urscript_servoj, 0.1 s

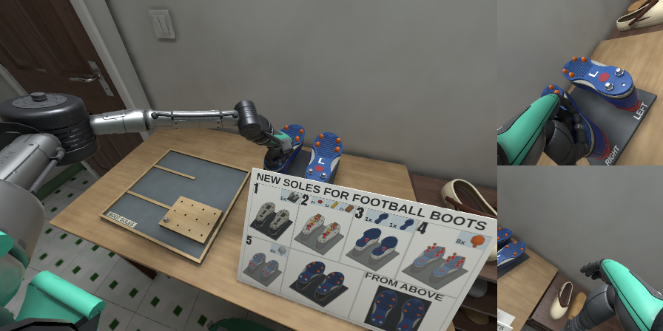R joints -2 128 37 88 117 -77 21, 481 -334 551, 0 0 -100, 100 0 0, 96, tips 15 -12 123, 21 106 124, 4 106 125, -13 107 122, -28 104 102. L joints 90 46 -97 100 64 -47 34, 558 103 133, 0 0 -100, -87 50 0, 3, tips 17 -33 106, 19 -60 108, 6 -43 67, -10 -40 60, -21 -40 54. Torso joints 259. Base. Head 20 39. Camera 128 30 555, 66 27 -71, 34 -94 -4
servoj([-0.0324, 2.2359, 0.6405, 1.5412, 2.0457, -1.3484, 0.3602]) # right
rq_move(0) # right
set_thumb([0.015, -0.012, 0.123]) # right
set_index([0.021, 0.106, 0.124]) # right
set_middle([0.004, 0.106, 0.125]) # right
set_ring([-0.013, 0.107, 0.122]) # right
set_little([-0.028, 0.104, 0.102]) # right
servoj([1.5754, 0.8045, -1.6957, 1.7367, 1.1224, -0.8176, 0.5863]) # left
rq_move(247) # left
set_thumb([0.017, -0.033, 0.106]) # left
set_index([0.019, -0.060, 0.108]) # left
set_middle([0.006, -0.043, 0.067]) # left
set_ring([-0.010, -0.040, 0.060]) # left
set_little([-0.021, -0.040, 0.054]) # left
set_torso([0.259])
set_base([0.000, 0.000, 0.0000])
set_head([0.3493, 0.6807])

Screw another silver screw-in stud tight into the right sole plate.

servoj([-0.0302, 2.2342, 0.6399, 1.5433, 2.0450, -1.3497, 0.3608]) # right
servoj([1.5569, 0.8022, -1.6644, 1.6267, 1.4991, -0.7533, -0.0385]) # left
rq_move(255) # left
set_thumb([0.019, -0.043, 0.101]) # left
set_index([0.020, -0.048, 0.102]) # left
set_middle([0.007, -0.043, 0.064]) # left
set_ring([-0.010, -0.041, 0.057]) # left
set_little([-0.021, -0.040, 0.052]) # left
set_base([0.000, 0.000, 0.0005])
